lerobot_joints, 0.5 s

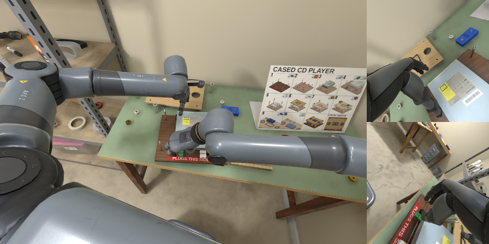R joints 68 38 -88 121 63 -41 -14, 371 122 955, 19 5 -98, -35 94 -2, 30, tips 16 25 123, 26 72 125, 6 72 125, -13 38 59. L joints 58 63 -73 107 56 -68 73, 583 193 959, -28 -5 -96, -94 -17 29, 96, tips 17 13 122, 29 -106 123, 6 -107 125, -13 -40 67. Torso joints 748. Base. Camera 120 25 1495, 56 20 -80, 34 -94 0
{"right_j1.pos": 68.3, "right_j2.pos": 38.0, "right_j3.pos": -88.1, "right_j4.pos": 121.1, "right_j5.pos": 63.3, "right_j6.pos": -41.1, "right_j7.pos": -13.6, "right_grip.pos": 31, "right_thumb_x.pos": 15.8, "right_thumb_y.pos": 25.4, "right_thumb_z.pos": 123.4, "right_index_x.pos": 25.8, "right_index_y.pos": 71.8, "right_index_z.pos": 124.8, "right_middle_x.pos": 5.6, "right_middle_y.pos": 72.1, "right_middle_z.pos": 124.8, "right_ring_x.pos": -13.0, "right_ring_y.pos": 37.6, "right_ring_z.pos": 59.3, "left_j1.pos": 57.8, "left_j2.pos": 62.6, "left_j3.pos": -73.3, "left_j4.pos": 106.6, "left_j5.pos": 56.1, "left_j6.pos": -68.3, "left_j7.pos": 73.5, "left_grip.pos": 100, "left_thumb_x.pos": 16.7, "left_thumb_y.pos": 13.1, "left_thumb_z.pos": 121.8, "left_index_x.pos": 29.1, "left_index_y.pos": -105.9, "left_index_z.pos": 123.3, "left_middle_x.pos": 5.6, "left_middle_y.pos": -107.2, "left_middle_z.pos": 124.7, "left_ring_x.pos": -13.1, "left_ring_y.pos": -40.2, "left_ring_z.pos": 67.2, "t1.pos": 748.5, "forward.pos": 0.0, "left.pos": 0.0, "turn_left.pos": 0.0}

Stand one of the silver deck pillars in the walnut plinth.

{"right_j1.pos": 68.3, "right_j2.pos": 38.0, "right_j3.pos": -88.1, "right_j4.pos": 121.0, "right_j5.pos": 63.5, "right_j6.pos": -41.1, "right_j7.pos": -13.7, "right_grip.pos": 74, "right_thumb_x.pos": 16.8, "right_thumb_y.pos": -3.2, "right_thumb_z.pos": 124.6, "right_index_x.pos": 27.9, "right_index_y.pos": 96.6, "right_index_z.pos": 126.0, "right_middle_x.pos": 5.6, "right_middle_y.pos": 95.3, "right_middle_z.pos": 126.8, "right_ring_x.pos": -13.0, "right_ring_y.pos": 38.6, "right_ring_z.pos": 63.2, "left_j1.pos": 57.8, "left_j2.pos": 62.6, "left_j3.pos": -73.3, "left_j4.pos": 106.6, "left_j5.pos": 56.1, "left_j6.pos": -68.3, "left_j7.pos": 73.5, "left_grip.pos": 100, "left_thumb_x.pos": 16.5, "left_thumb_y.pos": 12.7, "left_thumb_z.pos": 122.2, "left_index_x.pos": 29.1, "left_index_y.pos": -105.3, "left_index_z.pos": 124.1, "left_middle_x.pos": 5.6, "left_middle_y.pos": -107.5, "left_middle_z.pos": 124.7, "left_ring_x.pos": -13.0, "left_ring_y.pos": -40.2, "left_ring_z.pos": 67.1, "t1.pos": 748.5, "forward.pos": 0.0, "left.pos": 0.0, "turn_left.pos": 0.0}
